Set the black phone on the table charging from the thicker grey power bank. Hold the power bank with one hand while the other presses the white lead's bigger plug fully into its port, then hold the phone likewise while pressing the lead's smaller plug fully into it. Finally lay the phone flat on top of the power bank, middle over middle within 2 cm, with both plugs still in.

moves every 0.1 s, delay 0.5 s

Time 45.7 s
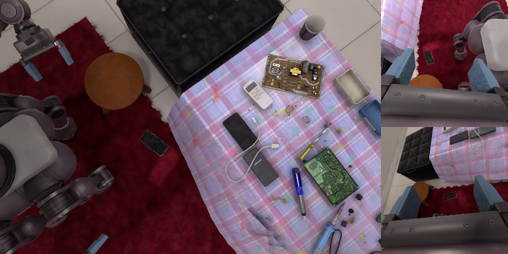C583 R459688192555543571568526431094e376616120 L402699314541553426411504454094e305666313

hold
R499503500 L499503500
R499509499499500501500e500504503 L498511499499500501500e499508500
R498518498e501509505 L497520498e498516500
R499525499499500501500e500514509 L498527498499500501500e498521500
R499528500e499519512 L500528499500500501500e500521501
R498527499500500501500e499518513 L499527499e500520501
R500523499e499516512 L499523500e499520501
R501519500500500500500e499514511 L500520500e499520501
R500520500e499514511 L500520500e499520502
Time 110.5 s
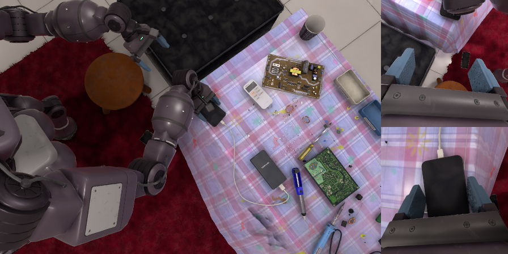C583 R522762297551573455435499424072e471706238 L473732339558570459442500418094e361713357

R535497459500510500500
R535496459499510499500
R535496461500509499500
R536497462500507500500
R537499462500504500500
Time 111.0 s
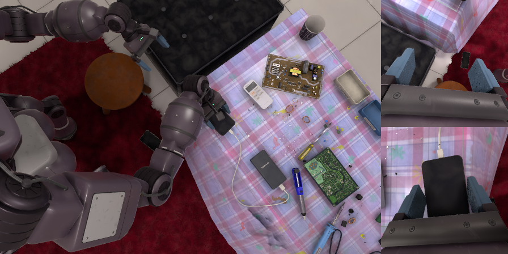C583 R532754286547573451428500431072e476704231 L473732339558570459442500418094e361712357

R539500463
R539501464500499500500
R538501465500497500500
R536502468500496500500
R532502472500496500500
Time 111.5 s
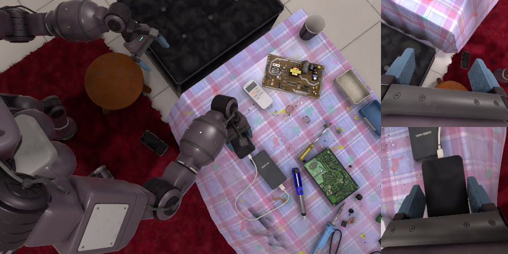C583 R551752265538573444417500444072e483699223 L473732339558570459442500418094e361712357

R526501478
R517501485500498499500
R510500491
R505500496500499500500
hold
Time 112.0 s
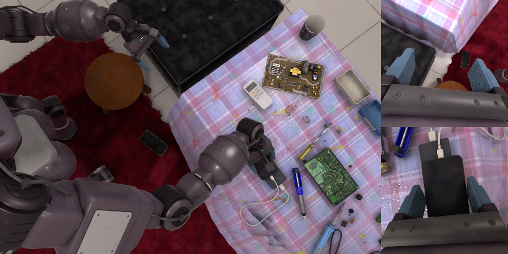C583 R572753245539573444419499442072e491691218 L473732339558570459442500418094e361712357

hold
hold
R499506500
R499511500
R499511501
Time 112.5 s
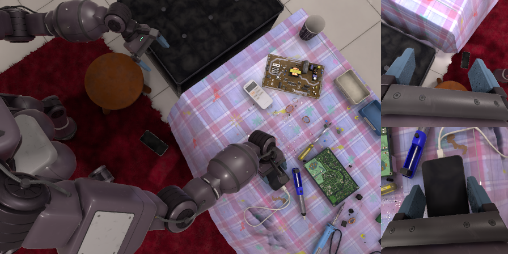C583 R579754238541573445420500440072e493689218 L473732339558570459442500418094e361712357

R500507500500500500520
hold
hold
hold
hold
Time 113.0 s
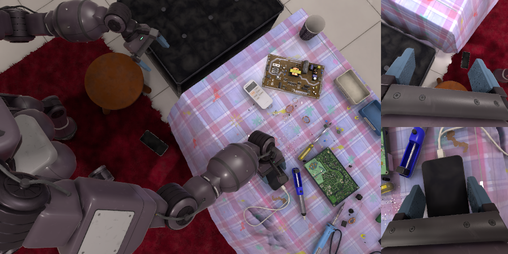C583 R579757239541573445420500440072e493690220 L473732339558571459442500418094e361712357

hold
hold
hold
R500489501
R497477501
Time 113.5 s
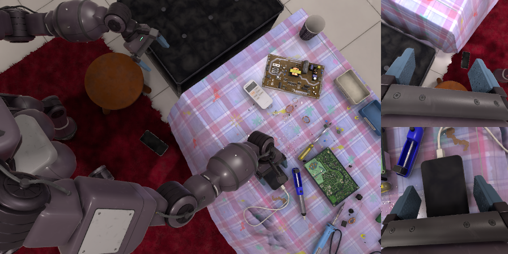C583 R579758238541573445420500440092e493690221 L473732339558570459442500418094e361712357

R486468504
R473468509
R466468512
R464469512
R468473510
R475479508
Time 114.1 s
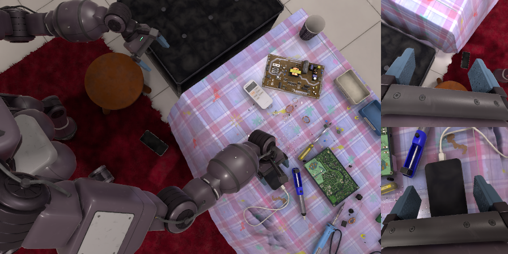C583 R577750239541573446420500440092e492689215 L473732339558570459442500418094e361712357

R484487506
R490493503
R496497502
R499499501
hold
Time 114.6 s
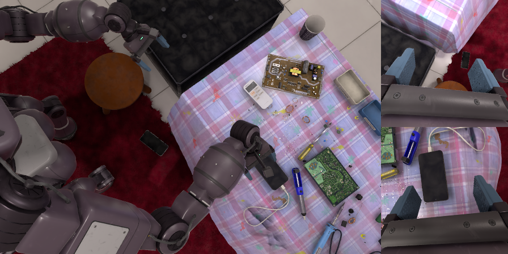C583 R561735245541573446420500440092e488691203 L473732339558570459442500418094e361712357

hold
hold
hold
hold
hold
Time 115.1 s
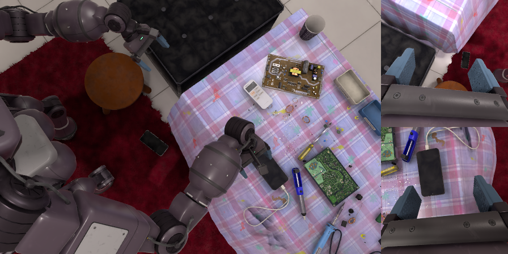C583 R558733246541573445420500440092e487691203 L473732339558570459442500418094e361712357

hold
hold
hold
hold
hold
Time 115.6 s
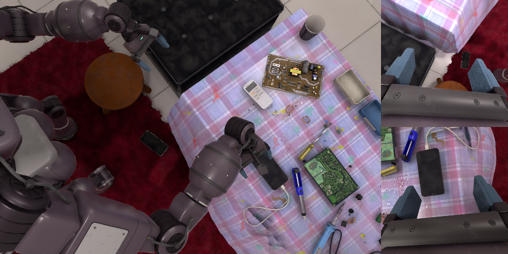C583 R558733246541573445420500440092e487691203 L473732339558570459442500418094e361712357

hold
hold
hold
hold
hold
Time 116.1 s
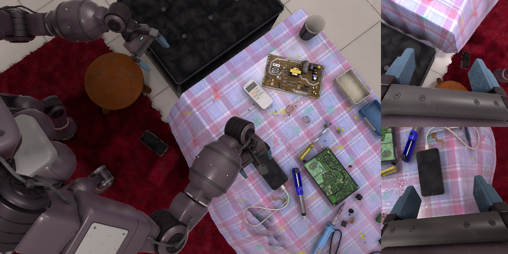C583 R558733246541573445420500440092e487691203 L473732339558570459442500418094e361712357

done
